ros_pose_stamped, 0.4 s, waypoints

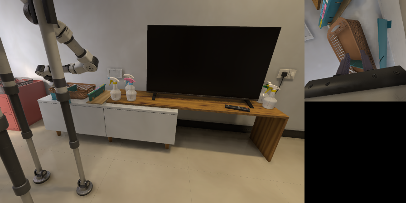R 557 241 530, 69 -11 -72, -71 11 -70, 30. Base. Camera -436 -726 905, 90 21 -38, 23 -97 3
pose: {position: {x: 0.5574, y: 0.2415, z: 0.5299}, orientation: {x: -0.603, y: 0.704, z: -0.286, w: 0.244}}
gripper: {position: 0.0300}
base: {forward: 0.0000, left: 0.0000, turn_left: 0.000}

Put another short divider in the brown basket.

pose: {position: {x: 0.5381, y: 0.2358, z: 0.5292}, orientation: {x: -0.638, y: 0.752, z: -0.125, w: 0.106}}
base: {forward: 0.0003, left: 0.0001, turn_left: 0.000}
